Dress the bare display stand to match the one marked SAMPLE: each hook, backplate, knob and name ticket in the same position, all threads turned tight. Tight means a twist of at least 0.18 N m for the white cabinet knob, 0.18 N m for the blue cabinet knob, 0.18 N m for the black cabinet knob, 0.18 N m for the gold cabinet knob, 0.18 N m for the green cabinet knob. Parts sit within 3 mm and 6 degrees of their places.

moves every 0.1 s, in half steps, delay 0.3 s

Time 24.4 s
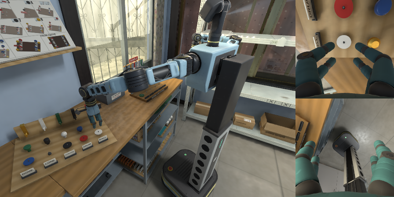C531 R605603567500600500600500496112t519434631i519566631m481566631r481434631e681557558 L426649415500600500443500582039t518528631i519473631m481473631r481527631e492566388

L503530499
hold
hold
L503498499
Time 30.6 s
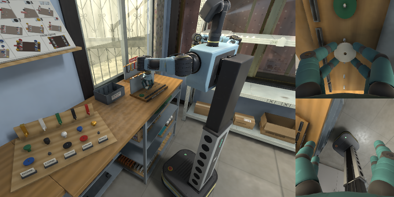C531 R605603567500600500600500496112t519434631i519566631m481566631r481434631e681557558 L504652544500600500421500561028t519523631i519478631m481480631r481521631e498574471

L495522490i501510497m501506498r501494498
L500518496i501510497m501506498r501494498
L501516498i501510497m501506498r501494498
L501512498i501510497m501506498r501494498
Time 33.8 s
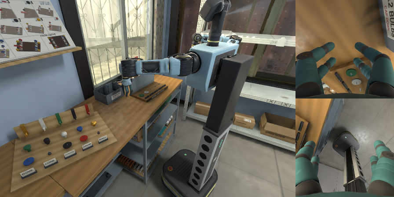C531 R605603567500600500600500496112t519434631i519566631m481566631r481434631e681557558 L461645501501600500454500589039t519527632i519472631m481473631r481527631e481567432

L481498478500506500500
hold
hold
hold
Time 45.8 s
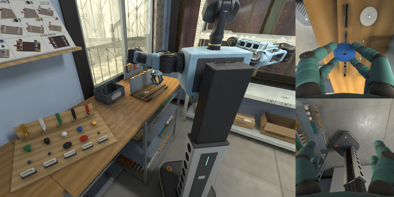C531 R656603522500600500580500440112t519434631i519566631m481566631r481434631e713557472 L525642545500600500420500560027t519521631i519477631m481480631r481519631e481566485

L490502509
L478508524t499491497i501515495m501510497r501491497
L463518546i501515495m501510497r501491497
L453528563i501515495m501510497r501491497
L457536558i501514496m501510497r501491497
L467542541i501514496m501510497r501491497
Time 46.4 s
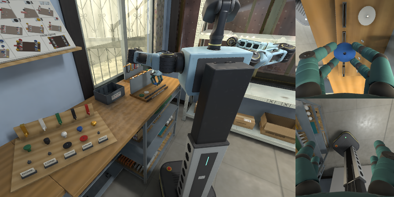C531 R656603522500600500580500440112t519434631i519566631m481566631r481434631e713557472 L523643547500600500420500560027t519521631i519477631m481480631r481519631e482567486

L482534519i501514496m501510497r501491497
L492518505i501515496m501510497r501492497
Li501515495m501510497r501492497
L499500497i501515495m501510497r501492497
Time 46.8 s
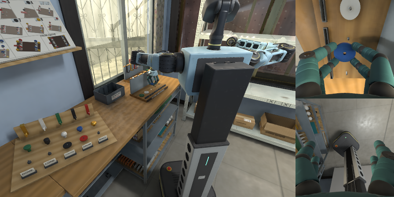C531 R656603522500600500580500440112t519434631i519566631m481566631r481434631e713557472 L516649557500600499420501560027t519521631i519477631m481480631r481519631e487570490

Li501515495m501510497r501491497
Li501514495m501510497r501491497
Li501514496m501510497r501491498
Li501514496m501510497r501491498
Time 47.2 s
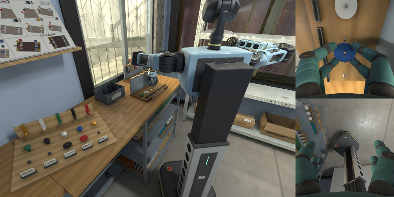C531 R656603522500600500580500440112t519434631i519566631m481566631r481434631e713557472 L515651558500600500420500560027t519521631i519477631m481480631r481519630e488572491

L501498498i501514496m501510497r501491498
Li501514495m501510497r501491497
Li501515495m501510497r501491497
Li501515495m501510497r501491497
Li501514496m501510497r501491497
Li501514496m501510497r501491497
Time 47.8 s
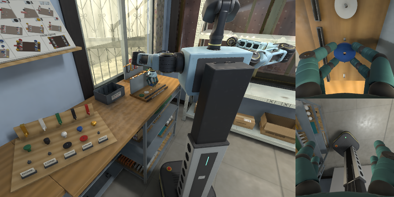C531 R656603522500600500580500440112t519434631i519566631m481566631r481434631e713557472 L515652558500600500420500560027t519521631i519477631m481480631r481519631e488572491

L498502495i501514496m501510497r501491497
L492512488i501514496m502510497r501491497
L486522482i501514496m502510497r502492497
L484530479i501514495m502510497r502492497
L487530482i502515495m502510497r502492497
L492524488i502515495m502510497r502491497
L496520494i502514496m502510497r502491497
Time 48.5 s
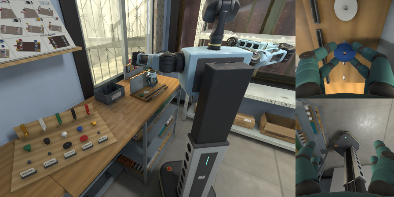C531 R656603522500600500580500440112t519434631i519566631m481566631r481434631e713557472 L514654557500600500420500560027t519521631i519477631m481480631r481519631e487572490

L500518496i502514496m502510497r502491497
L501514498i502514496m502510497r502491497
L501508498i502514495m502510497r502491497
Li502515495m502510497r502492497
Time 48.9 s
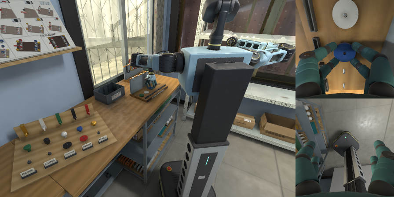C531 R656603522500600500580500440112t519434631i519566631m481566631r481434631e713557472 L512659555500600500420500560027t519521631i519477631m481480631r481519630e487574489

Li502515495m502510497r502492497
Li502514496m502510497r502492497
Li502514496m502510497r502491498
Lt499494498i501509497m501507498r501494498
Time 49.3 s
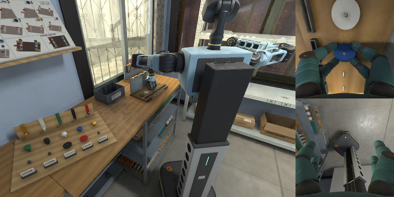C531 R656603522500600500580500440112t519434631i519566631m481566631r481434631e713557472 L513661555500600500420500560027t519521631i519477631m481480631r481519630e487575489

Lt500499500i500502500m500502500r500499500
L499498497500502500500t500501500i500498500m500498500r500502500
Lt500503500i500497500m500496500r500504500
Lt500504500i500496500m500495500r500504500
hold
L499494497t500503500i500499500m500496500r500503500
L499478497r500503500
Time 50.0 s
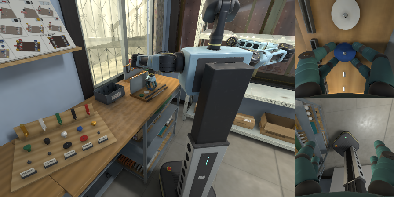C531 R656603522500600500580500440112t519434631i519566631m481566631r481434631e713557472 L513661555500600500420500561032t519523631i519475631m481478631r481522631e487575489

L499456497501502498500
L496430494501508498500
L491420484500522500500
L479432464500550500500t500501500r500501500
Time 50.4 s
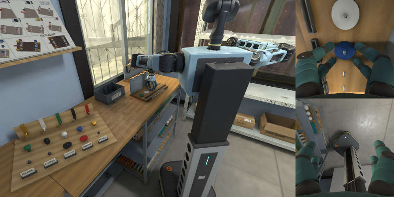C531 R656603522500600500580500440112t519434631i519566631m481566631r481434631e713557472 L513659555500600500421500561038t519526631i519473631m481473631r481525631e487575489

L468456448498576499500
L461478438498592499500
L460492436498596499500e459484450
L459498438500594500500
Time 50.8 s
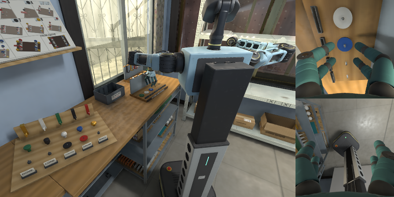C531 R656603522500600500580500440112t519434631i519566631m481566631r481434631e713557472 L511647553500600501429499571038t519527631i519473631m481473631r481527631e481569485

L464500442500588500500
L472500451498572499500
L479500464497552501500
L488500481498528499500
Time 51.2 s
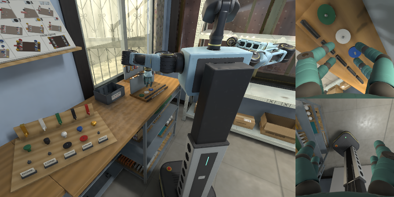C531 R656603522500600500580500440112t519434631i519566631m481566631r481434631e713557472 L504644542501600501480499598039t519528631i519473631m481473631r481527631e473566475

hold
L501500498500502500500
L501498498
hold
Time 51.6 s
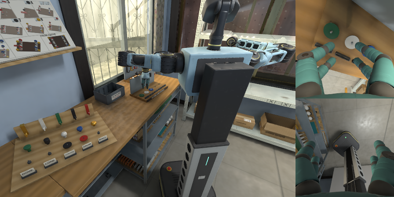C531 R656603522500600500580500440112t519434631i519566631m481566631r481434631e713557472 L500644535501600500516500599039t519528631i519473631m481473631r481527631e469566469

B500501501
B498505507
B495513518
B492521530
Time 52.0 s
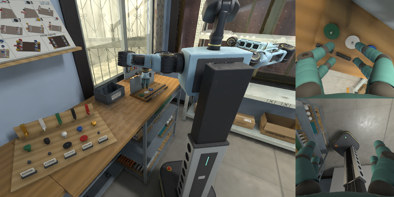C531 R656603522500600500580500440112t519434631i519566631m481566631r481434631e713557472 L500644535501600500517500599039t519528631i519473631m481473631r481527631e469566469

B488528541
B485535550
B483541558
B480545566
